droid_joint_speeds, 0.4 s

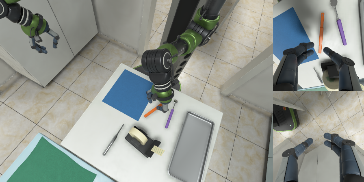R joints -13 69 6 9 -114 14, 678 -64 141, 0 0 -100, 100 0 0, 29, tips 0 -23 145, 12 22 146, -12 22 146. L joints 17 -9 120 -37 -99 -113, 377 379 76, 0 -3 -100, -7 100 -3, 25, tips 0 22 145, 12 -20 146, -12 -20 146. Torso joints 708. Base. Camera 603 524 669, -27 -36 -89, -86 50 7

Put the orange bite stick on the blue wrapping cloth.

[0.00, 0.00, 0.01, 0.00, 0.00, 0.00, 0.77, 0.000, 0.000, 0.000, 0.000, 0.000, 0.000, 0.000, 0.000, 0.000, 0.02, 0.00, 0.00, 0.00, 0.01, 0.02, 0.80, 0.000, 0.000, 0.000, 0.000, 0.000, 0.000, 0.000, 0.000, 0.000, 0.000, 0.000, 0.000, 0.000]
